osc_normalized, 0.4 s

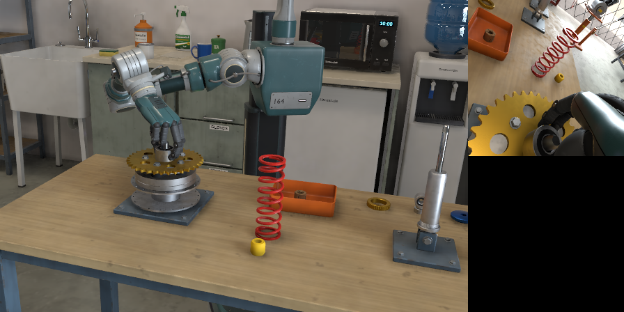R 426 -403 140, 1 0 -100, 77 63 0, 39, tips 14 18 124, 24 71 125, 5 73 125, -10 43 56, -22 42 51. Camera 1589 -503 539, -92 21 -33, 21 98 3

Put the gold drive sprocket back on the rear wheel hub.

[-0.001, -0.001, 0.000, 0.000, 0.000, 0.000, 0.01, -0.014, -0.173, 0.036, 0.004, 0.104, 0.017, 0.000, 0.105, 0.024, 0.000, -0.004, 0.008, 0.000, 0.000, 0.000]
